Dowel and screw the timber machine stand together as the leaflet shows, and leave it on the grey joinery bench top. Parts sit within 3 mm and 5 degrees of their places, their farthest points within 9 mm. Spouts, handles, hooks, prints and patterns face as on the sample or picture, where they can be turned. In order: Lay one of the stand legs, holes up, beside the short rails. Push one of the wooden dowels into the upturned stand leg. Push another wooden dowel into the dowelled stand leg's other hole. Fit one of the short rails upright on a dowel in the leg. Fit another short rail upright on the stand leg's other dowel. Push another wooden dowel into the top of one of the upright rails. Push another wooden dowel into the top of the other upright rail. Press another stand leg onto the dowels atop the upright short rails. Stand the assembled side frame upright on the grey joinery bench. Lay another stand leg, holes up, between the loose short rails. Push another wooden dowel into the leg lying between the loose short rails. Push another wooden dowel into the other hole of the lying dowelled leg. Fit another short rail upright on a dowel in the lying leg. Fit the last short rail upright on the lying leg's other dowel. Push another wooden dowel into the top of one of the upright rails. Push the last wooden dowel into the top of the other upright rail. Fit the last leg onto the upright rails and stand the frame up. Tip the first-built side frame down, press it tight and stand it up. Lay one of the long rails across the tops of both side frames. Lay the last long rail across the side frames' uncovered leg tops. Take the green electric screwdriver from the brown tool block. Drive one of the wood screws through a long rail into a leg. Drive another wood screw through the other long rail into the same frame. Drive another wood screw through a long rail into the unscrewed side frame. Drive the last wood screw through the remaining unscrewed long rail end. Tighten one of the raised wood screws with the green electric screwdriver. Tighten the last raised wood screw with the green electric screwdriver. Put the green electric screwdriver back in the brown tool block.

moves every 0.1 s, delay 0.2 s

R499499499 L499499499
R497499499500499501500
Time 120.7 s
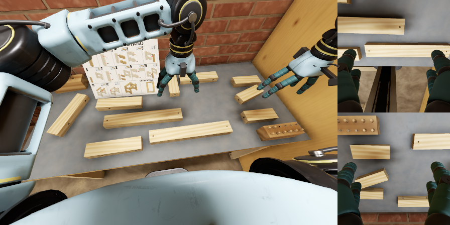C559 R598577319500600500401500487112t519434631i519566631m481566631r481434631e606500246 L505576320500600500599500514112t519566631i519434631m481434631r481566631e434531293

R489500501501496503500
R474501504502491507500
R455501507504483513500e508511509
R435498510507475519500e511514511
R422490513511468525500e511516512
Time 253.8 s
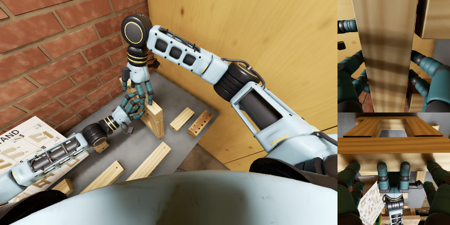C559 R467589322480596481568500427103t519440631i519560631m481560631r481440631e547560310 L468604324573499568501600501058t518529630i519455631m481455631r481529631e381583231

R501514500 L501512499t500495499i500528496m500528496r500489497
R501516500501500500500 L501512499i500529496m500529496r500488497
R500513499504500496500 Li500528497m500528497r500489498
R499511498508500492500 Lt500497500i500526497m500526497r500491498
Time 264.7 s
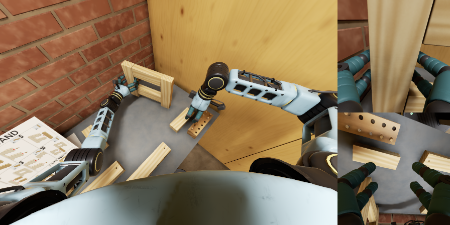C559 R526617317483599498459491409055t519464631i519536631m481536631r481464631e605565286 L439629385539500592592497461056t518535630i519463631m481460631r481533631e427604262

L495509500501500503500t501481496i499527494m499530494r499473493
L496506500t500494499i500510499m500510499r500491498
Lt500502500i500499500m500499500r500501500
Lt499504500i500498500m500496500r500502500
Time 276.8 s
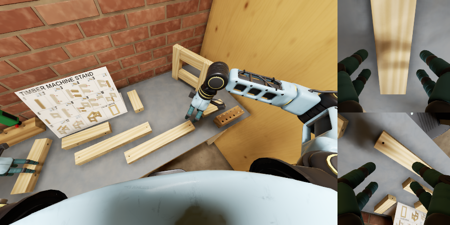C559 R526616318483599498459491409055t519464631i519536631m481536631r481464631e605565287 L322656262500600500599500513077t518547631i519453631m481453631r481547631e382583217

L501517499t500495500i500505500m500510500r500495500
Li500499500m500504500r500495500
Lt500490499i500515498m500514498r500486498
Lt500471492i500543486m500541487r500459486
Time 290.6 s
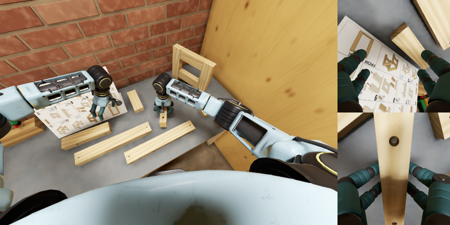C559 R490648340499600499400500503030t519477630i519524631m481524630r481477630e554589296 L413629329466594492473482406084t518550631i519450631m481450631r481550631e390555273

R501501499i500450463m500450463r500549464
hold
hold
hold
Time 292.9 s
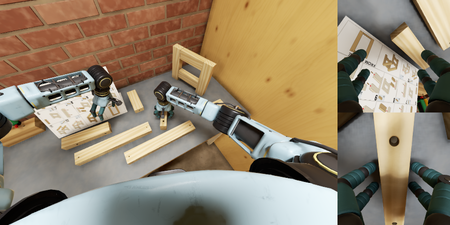C559 R491658340499600501400499503054t519465631i519535631m481535631r481465631e553591294 L413629329466594492473482406084t518550631i519450631m481450631r481550631e390555274

hold
R501487499
R501472499
R502457499
R504449499500500502500t500506500i500494500m500494500r500506500e513486510
R512444498498502508500t500512500i500488500m500488500r500512500
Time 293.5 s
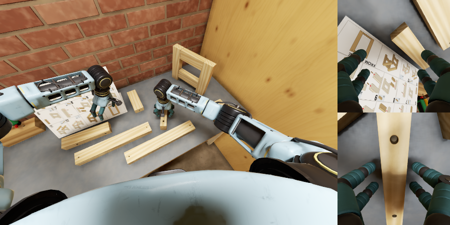C559 R491652340499600502400499503054t519465631i519535631m481535631r481465631e554591295 L413629329466594492473482406084t518550631i519450631m481450631r481550631e390555274

R522443497497504515500t500512500i500488500m500488500r500512500
R535447496495505520500t500512500i500488500m500488500r500512500
R546453496495506522500t500505499i500493499m500493499r500507499
R555462496496507521500t500519493i500472489m500472489r500528489
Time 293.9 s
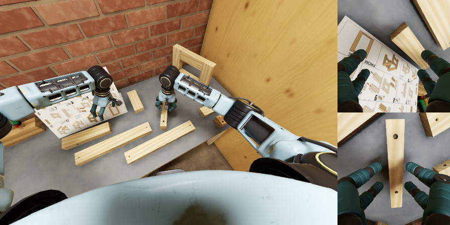C559 R497631339485599500401485507029t519478631i519523631m481523631r481477631e568588296 L413629329466594491473482406084t518550631i519450631m481450631r481550631e390555274

R562469495497509519500t500503499i500495499m500495499r500505499
R566476495499510517500t500517493i500475488m500475488r500525488
R569482495500512515500t500494504i500509505m500509505r500490505
R570488496502512510500
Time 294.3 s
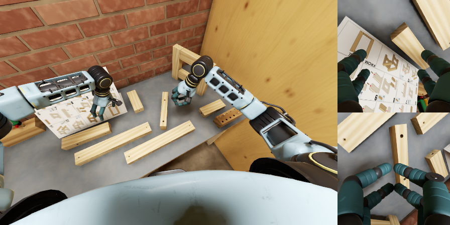C559 R516619338461592499409462517002t519489628i519507626m481507626r481493627e590587286 L413629329466594491473482406084t518550631i519450631m481450631r481550631e390555274

R570492496504512505500
R570496497506511500500i500507502m500506502
R569499498507510496500
R569502499508509492500r500499500
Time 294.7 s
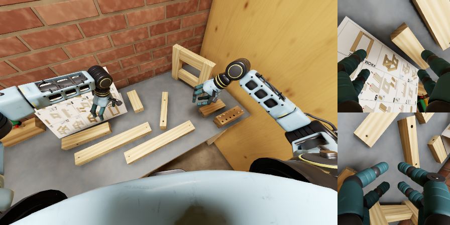C559 R540616337454588510416453528015t519484631i519516631m481516631r481484631e609580270 L413629329466594491473482406084t518550631i519450631m481450631r481550631e389555274

R567504499508507489500
R560506500508506488500
R552508500507504487500e515452486
R547509501507503487500e508478485
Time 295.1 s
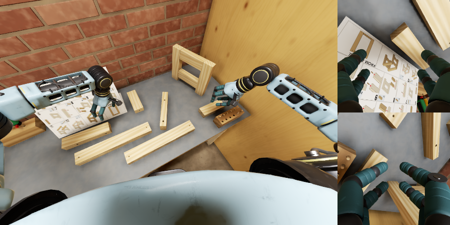C559 R564617338465591522415459532017t519483631i519517631m481517631r481483631e620563258 L413629329466594492473482406084t518550631i519450631m481450631r481550631e389555274

R550513502508502484500e502508481
R557518502509502481500e500520477
R560523503509502478500e499518480
R558528503509501477500e499511487
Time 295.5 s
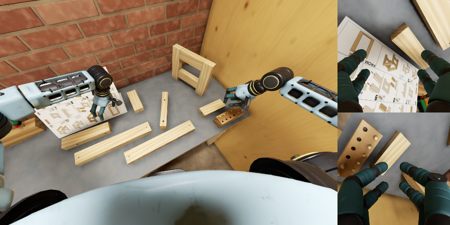C559 R582622340481593532409471531017t519483631i519517631m481517631r481483631e622561252 L413629329466594491473482406084t518550631i519450631m481450631r481550631e390555274

R552534505509500477500
R544538505508500479500
R531538504506500484500
R519533502504501490500
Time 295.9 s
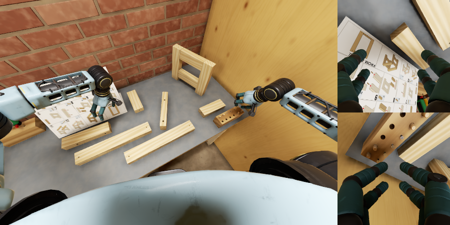C559 R601633342506591542405492529017t519483631i519517631m481517631r481483631e622563249 L413629330466594492473482406084t518550631i519450631m481450631r481550631e389555274

R509521500
hold
hold
hold
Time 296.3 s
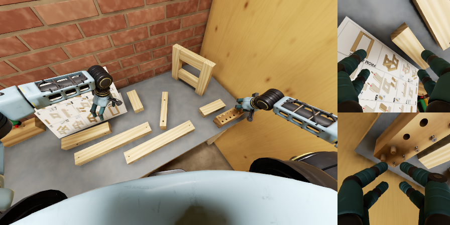C559 R606641343514588545404500529017t519483631i519517631m481517631r481483631e621564251 L413629329466594492473482406084t518550631i519450631m481450631r481550631e389555274

hold
hold
hold
R499499497
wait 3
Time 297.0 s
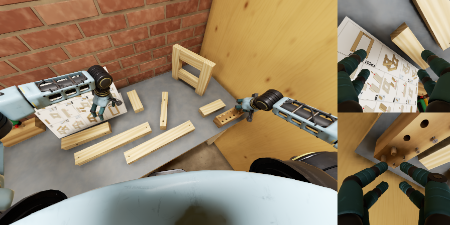C559 R606642343514588545404500530017t519483631i519517631m481517631r481483631e621564251 L413629329466594492473482406084t518550631i519450631m481450631r481550631e389555274

R500504499
R500510499
R500513499
R500514499
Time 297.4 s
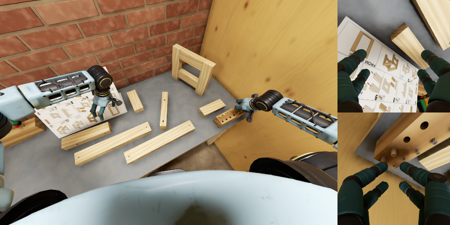C559 R606643343514588545404500530017t519483631i519517631m481517631r481483631e621565251 L413629329466594492473482406084t518550631i519450631m481450631r481550631e389555274

R499514498
R499514498
R499509498
hold
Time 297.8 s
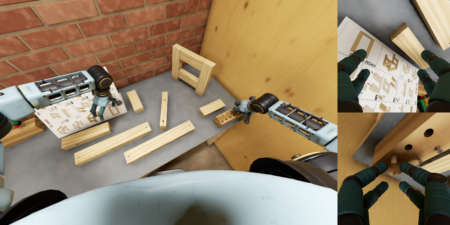C559 R606648343514588545404500530017t519483631i519517631m481517631r481483631e620570250 L413629329466594492473482406084t518550631i519450631m481450631r481550631e389555274

hold
Rt500506500i500496500m500495500r500505500
R500501499
Ri500496500m500495500r500505500
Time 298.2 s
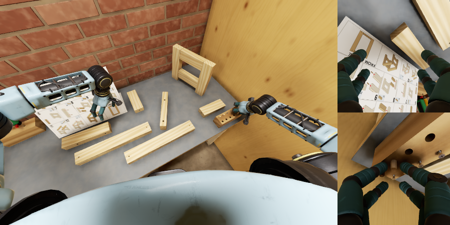C559 R606649343514588545404500530016t519484631i519517631m481516631r481484631e619571251 L413629330466594492473482406084t518550631i519450631m481450631r481550631e390555274

Rt500506500i500495500m500495500r500505500
Rt500506500m500495500r500505500
Rt500504500i500498500m500495500r500505500
Rt500500499i500501500m500495500r500505500
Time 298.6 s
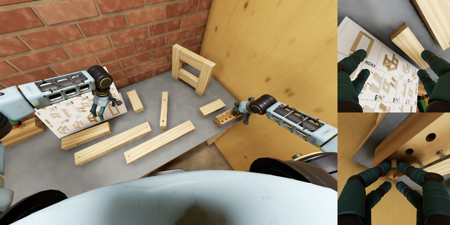C559 R606649343514588545404500529007t518489632i519513631m481510631r481490631e619571251 L413629330466594492473482406084t518550631i519450631m481450631r481550631e390555275

Rt501504498i500497499m500499499r500501499
Rt501507497i500492497m500495497r500505497
Rt501509497i500490496m500493496r500507496
hold
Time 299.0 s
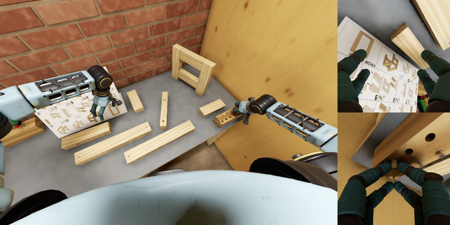C559 R606649343514588545404500529006t518490631i519513631m481507631r481493631e619571251 L413629330466594492473482406084t518550631i519450631m481450631r481550631e390555274

hold
Rt500507498
hold
hold
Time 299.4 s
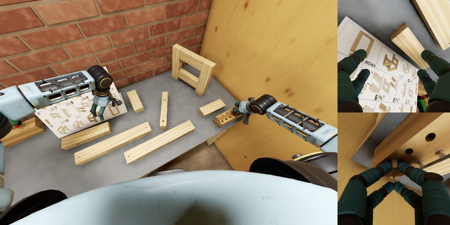C559 R606649343514588545404500529005t519491631i519512631m481506630r481494630e619571251 L413629330466594492473482406084t518550631i519450631m481450631r481550631e390555274

hold
hold
R500493499
R500485499
